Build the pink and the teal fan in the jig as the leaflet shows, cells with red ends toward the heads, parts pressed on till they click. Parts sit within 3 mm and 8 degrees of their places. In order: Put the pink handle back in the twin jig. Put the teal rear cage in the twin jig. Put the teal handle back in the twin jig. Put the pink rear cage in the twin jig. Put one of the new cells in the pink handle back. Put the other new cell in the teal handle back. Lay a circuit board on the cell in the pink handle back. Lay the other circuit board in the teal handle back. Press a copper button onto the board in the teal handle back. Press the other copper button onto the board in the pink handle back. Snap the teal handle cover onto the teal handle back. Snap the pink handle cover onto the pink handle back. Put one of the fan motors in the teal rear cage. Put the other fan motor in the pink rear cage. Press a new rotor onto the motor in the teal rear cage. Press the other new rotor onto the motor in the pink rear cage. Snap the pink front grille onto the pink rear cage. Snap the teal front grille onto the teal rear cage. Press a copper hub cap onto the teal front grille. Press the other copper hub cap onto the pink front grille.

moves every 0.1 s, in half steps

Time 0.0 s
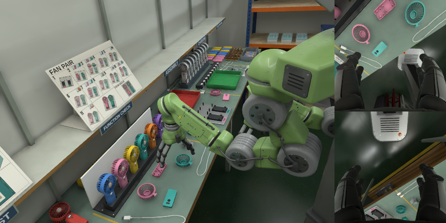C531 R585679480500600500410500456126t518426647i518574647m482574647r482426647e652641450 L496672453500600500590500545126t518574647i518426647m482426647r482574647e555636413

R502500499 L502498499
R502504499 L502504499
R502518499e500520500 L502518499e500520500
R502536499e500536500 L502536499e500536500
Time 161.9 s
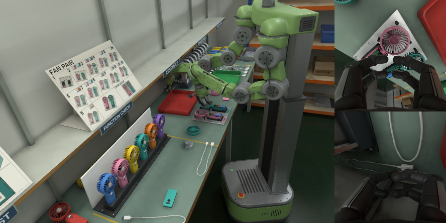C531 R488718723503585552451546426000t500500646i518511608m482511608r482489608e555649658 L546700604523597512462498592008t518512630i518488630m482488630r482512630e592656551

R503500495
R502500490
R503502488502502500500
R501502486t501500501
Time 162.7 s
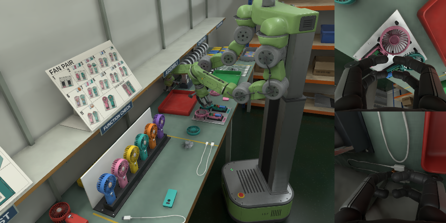C531 R487718718504584554451548428000t500499648i518511608m482511608r482489608e555649656 L546700604523597512462498592008t518512630i518488630m482488630r482512630e592655551

R492502473504500499500
R490502473504500499500t501503499
R490502473504500499500t501503499
R492500473
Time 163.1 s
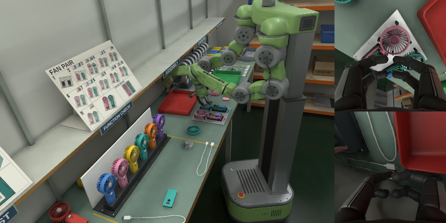C531 R485718714504583556451551429000t500499647i518511608m482511608r482489608e553649653 L546700604523597512462498592008t518512630i518488630m482488630r482512630e592655551

R492502471t501503499
R492502473500498498500
R492500473t500504499
R492500473
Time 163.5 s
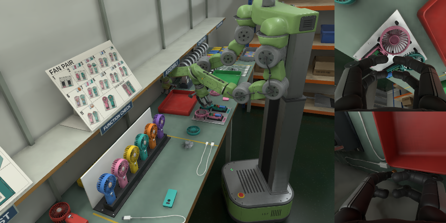C531 R482718708504582557452552429000t500499647i518511608m482511608r482489608e552649651 L546700604523597512462498592008t518512630i518488630m482488630r482512630e592655551

R492502473
R490502473
R492502473
R493502476500498500500
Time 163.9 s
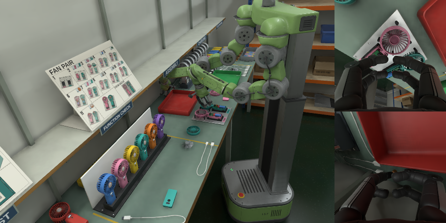C531 R480718703504582557452552429000t500501647i518511608m482511608r482489608e550648649 L546700604523597512462498592008t518512630i518488630m482488630r482512630e592655551

R495502478
R494500480
R499496487
R501490494501500502500t501502499
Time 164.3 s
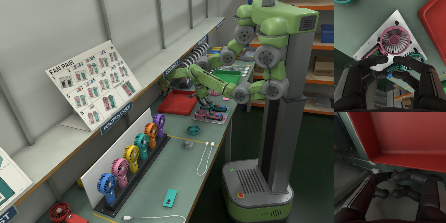C531 R479718700504582557453552428000t500501647i518511608m482511608r482489608e549648647 L546700604523597512462498592008t518512630i518488630m482488630r482512630e592655551

R502482499504502509500
R504474501510504521500t501500499
R508466500516506537500t500498501
R517462498524508549500
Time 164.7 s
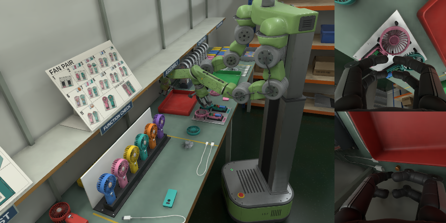C531 R479714700494579561444549433000t501502646i518511608m482511608r482489608e557654645 L546700604523597512462498592008t518512630i518488630m482488630r482512630e592655551

R524458493524506557500t499498501
R527456490521502558500
R527460490515496551500
R525468491510492537500
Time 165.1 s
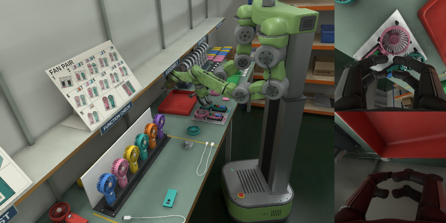C531 R482706699471564571428534439000t500500647i518511608m482511608r482489608e579667639 L546700604523597512462498592008t518512630i518488630m482488630r482512630e592655551

R515480495505494522500
hold
hold
hold
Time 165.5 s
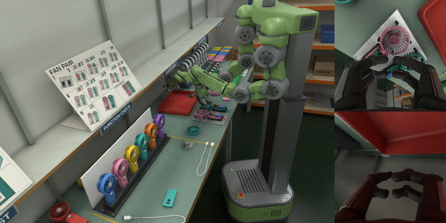C531 R484703699460558571426527438000t500500647i518511608m482511608r482489608e585669638 L546700604523597512462498592008t518512630i518488630m482488630r482512630e592655551

Li500499501r500500501
Lt500507507i500493507m500493507r500507507
Lt500525515i500474516m500475516r500525516
R502496499 Lt500546517i500458517m500458517r500542517
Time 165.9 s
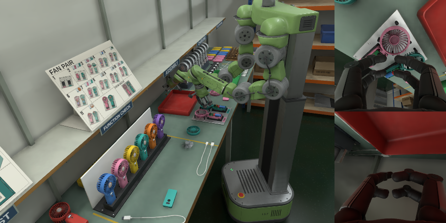C531 R484703699461558571426527438000t500500647i518511608m482511608r482489608e585669638 L546700604523597512462498592024t518520638i518481638m482480638r482520638e592655551

Lt500547510i500450510m500451510r500549510
Lt500538501i500460501m500460501r500540501
hold
hold
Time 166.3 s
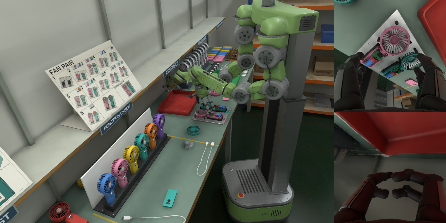C531 R484703699461558571426527438000t500500647i518511608m482511608r482489608e585669638 L546700604523597512462498592126t518571647i518429648m482429647r482571648e592655551

hold
Rt500499500i500500501
Rt503489504i500503511m500503511r500497511
Rt507470508i500520531m500520531r500480531
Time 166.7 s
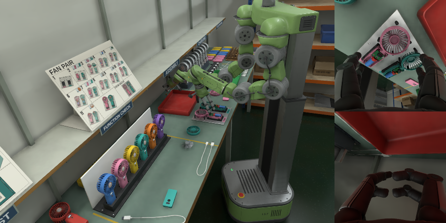C531 R484703699461558571426527438002t501495649i518513614m482513614r482487614e585669638 L546700604523597512462498592126t518574646i518427647m482427647r482573647e592655551

Rt514443505i500546538m500546538r500454538
Rt514440497i500556526m500556526r500444526
Rt511458494i500541510m500541510r500459510
Rt505480494m500519500r500481500
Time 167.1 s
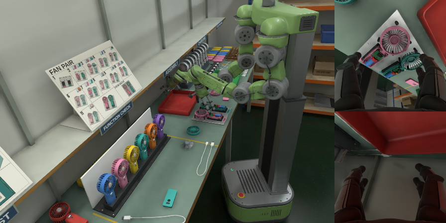C531 R484703699461558571426527438120t516432649i518568648m482568648r482432648e585669638 L546700604523597512462498592126t518574646i518427647m482427647r482573647e592655551

Rt503491496i500509498m500509498r500491498
Ri500505499m500505499
R503498497501502502500t501501499i500499499m500499499r500501499 L501498496t500497500i500502500m500503500r500498500
R508498494504512507500t500508500i500492500m500491500r500508500 L495500485500496500500t500491500i500508500m500508500r500492500
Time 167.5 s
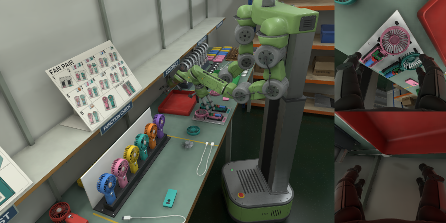C531 R485703699461557572425526439126t518428647i518571647m482571647r482429647e585669638 L546700604523597512462498592126t518572647i518428647m482428647r482572647e592655551

R513496489507522512500t500514500i500488500m500488500r500512500 L489502469500490500500t500488500i500511500m500512500r500488500
R518490484512530517500i500489500m500489500r500511500 L474504443500482500500t500489500i500511500m500511500r500489500
R523488481513530522500t500508500i500489500m500489500r500511500 L463504420500474500500t500492500i500510500m500511500r500490500
R517492490504512517500t500505500i500489500m500489500r500511500 L452506396498466500500t500494500i500510500m500511500r500489500
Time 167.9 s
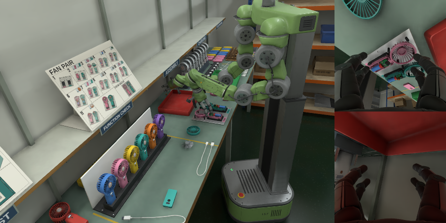C531 R488702696469548582413521455101t518441647i518559647m482558647r482442647e584670636 L541701594521597514451498587103t518559647i518440647m482441647r482560647e593656547

R505500503493490513500t500504500i500489500m500489500r500511500 L447506385498462500500t500496500i500510500m500511500r500489500
R492512525486470505500t500505500i500489500m500489500r500511500 L444508378498462500500t500495500i500510500m500511500r500490500
R481524537484460500500t500507500i500489495m500489495r500511495 L445506382498462500500t500493500i500511500m500511500r500489500
R472530541479456495500t500508500i500489491m500489491r500511491 L449506392498464500500t500492500i500511500m500511500r500489500
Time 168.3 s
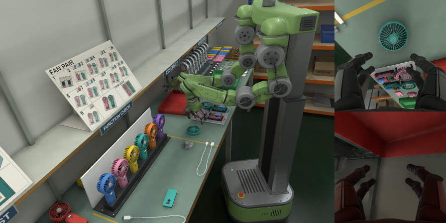C531 R485705701452554569423512437078t518449647i518543645m482542645r482458645e590672637 L528702567517596520427499568081t518551647i518454647m482456647r482545647e592656540

R469532536474456488500t500509499i500488485m500488485r500512485 L456506406498470500500t500492500i500511500m500510500r500489500
R467528527470458481500t500509496i500489488m500489488r500511488 L467506429496478499500t500492500i500504500m500505500r500496500
R468526515467464476500t500509492i500489492m500489492r500511492 L480502454498486501500t500492500i500505500m500504500r500496500
R469522501464472469500t500509489i500489497m500490497r500511497 L493500478498492501500t500492500
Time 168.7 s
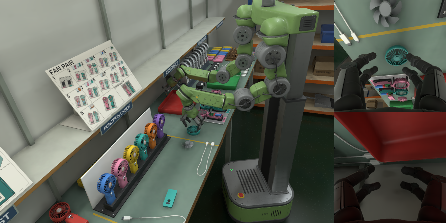C531 R478712705446573542444506417052t518461641i518529631m482528631r482472631e584668645 L522703554515597522418499557064t518541647i518461647m482463647r482538647e588656536

R473520492465478465500t500512487i500490499m500490499r500510499 Lt500500499i500505499m500505499r500495499
R476514490470488468500t500510491i500490500m500490500r500510500 Lt500496499i500511498m500510498r500490498
R481512492477498474500t500508495i500495500m500495500r500505500 Lt500499500i500501500m500501500r500499500
R489506495487502485500t500506499i500495500m500495500r500504500 Lt500494500i500504500m500503500r500496500
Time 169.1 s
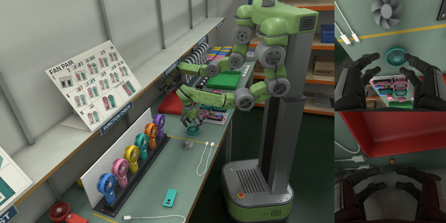C531 R474716703461589523450501413030t518473631i518519631m482519631r482481631e569658653 L521703554514597521418500557054t518538646i518468646m482469646r482532646e588657536

Rt500505500 L500500498t500498501i500495501m500495501r500505501
Rt500507500i500498500m500498500r500502500 Lt500499500
Rt500506500 Lr500504500
R502496499t500506500 Lm500498500
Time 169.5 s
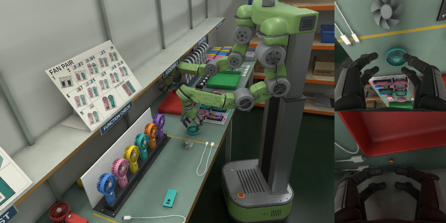C531 R474716703462590522450500413021t518479631i518517631m482517631r482483631e567657654 L521704554514597521418500557055t518536647i518465647m482465647r482535647e588657536

Rt500501499i500497499m500497499r500503499e493486503
Rt500505497i500491495m500491495r500509495
Rt500509495i500485492m500485492r500515492
R501504496500496500500t500508497i500489494m500489494r500511494 L502498499
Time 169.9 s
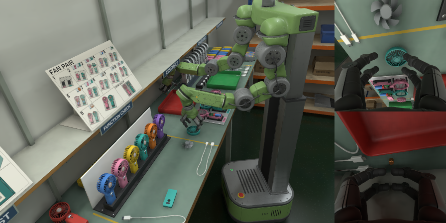C531 R473716703462590522450500413003t518487627i518506625m482507626r482493625e567656654 L521704554514597521418500557056t518536646i518464647m482464647r482536647e588657536

R500512492498488500500t500501500i500499500m500499500r500501500
R500522492498484500500t500494503i500511505m500509504r500491504
R501526494t500493504i500514506m500511505r500489505
R503520497500496500500
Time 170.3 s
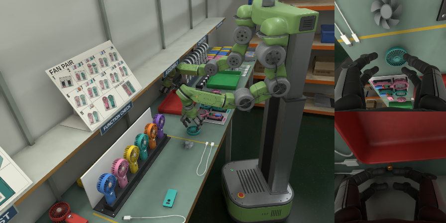C531 R473720701460590518457500410012t518483630i518512626m482514629r482486629e566656655 L521703554514597521418500557056t518536646i518464647m482464647r482536647e588657536

R503512497i500508504
Ri500508506
Rt500506500i500503505m500497500r500502500
R500500502t500507500i500502501m500495500r500505500
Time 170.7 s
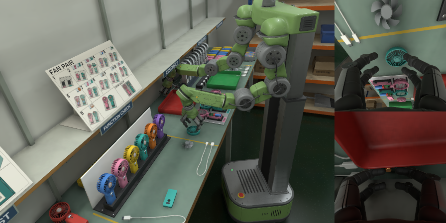C531 R473722701461590518457500410019t518483630i518518630m482517630r482483630e566657655 L521703554514597521418500557056t518536646i518464647m482464647r482536647e588657536

hold
Rt500504500i500501500m500495500r500505500
Rm500495500r500505500
Rt500502500m500495500r500505500
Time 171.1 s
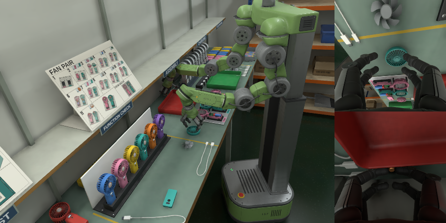C531 R473722701461590518457500410012t518490630i518519630m482510631r482490630e566657655 L521703554514597521418500557056t518536646i518464647m482464647r482536647e588657536

Rt500503500m500495500r500505500
Rt500503500m500495500r500505500
Rt500503500r500504500
Rt500503500
Rt500499500i500499500m500498499r500502499
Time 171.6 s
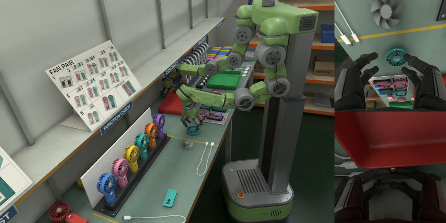C531 R473722701461590518457500410009t518493630i518519630m482507631r482493631e566657655 L521703554514597521418500557056t518536646i518464647m482464647r482536647e588657536

Rt500500499i500496499m500495497r500505497
Rt500501498i500493497m500493495r500507495
Rt500502498i500494498
Rt500503498m500493496
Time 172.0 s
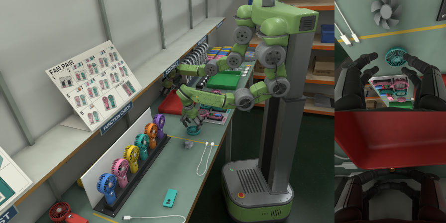C531 R473722701461590518457500410007t518493629i518516629m482506630r482494630e566657655 L521703554514597521418500557056t518536646i518464647m482464647r482536647e588657536

hold
Rt500503499
hold
R502488499
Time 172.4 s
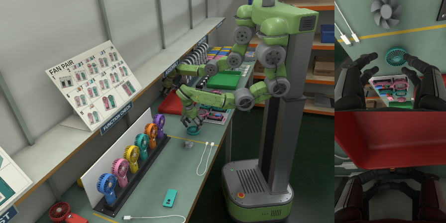C531 R473722701461590518457500410006t518494630i518516629m482506630r482494630e566657655 L521703554514597521418500557056t518536646i518464647m482464647r482536647e588657536

R504476499501504502500
R515462508511510515500
R528456513524518528500
R541456510538528540500
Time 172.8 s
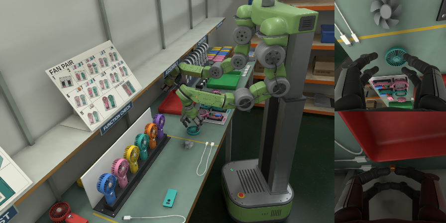C531 R476714704452582531449503414006t518494630i518516629m482506630r482494630e574661651 L521703554514597521418500557056t518536646i518464647m482464647r482536647e588657536

R545456500545536543500
R550456479547546536500
R546452460545556525500
R535458455538556513500
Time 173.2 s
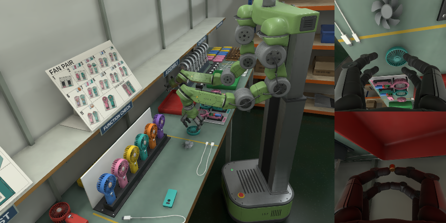C531 R486705700454556569423513438006t518494630i518516629m482506630r482494630e589670639 L522703554514597521418500557056t518536646i518464647m482464647r482536647e588657536

R521468462528546502500
R502482482513518489500
R490496498501492480500
R489500493492484480500
